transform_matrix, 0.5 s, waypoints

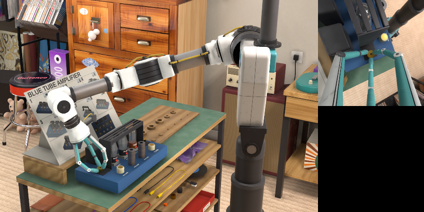R 549 9 78, -40 -16 -90, -33 95 -3, 17, tips 0 -17 199, 12 5 198, -13 7 198. Base. Camera 117 1662 992, 12 -92 -37, -99 -13 1
matrix: -0.859 -0.325 -0.396 0.549 -0.284 0.945 -0.161 0.009 0.427 -0.025 -0.904 0.078; gripper: 0.017; thumb: 0.000 -0.017 0.199; index: 0.012 0.005 0.198; middle: -0.013 0.007 0.198
base: 0.000 0.000 0.000

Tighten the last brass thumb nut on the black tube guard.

matrix: -0.832 -0.397 -0.387 0.550 -0.354 0.918 -0.180 0.008 0.427 -0.012 -0.904 0.077; gripper: 0.021; thumb: 0.000 -0.020 0.199; index: 0.015 0.006 0.198; middle: -0.015 0.009 0.198
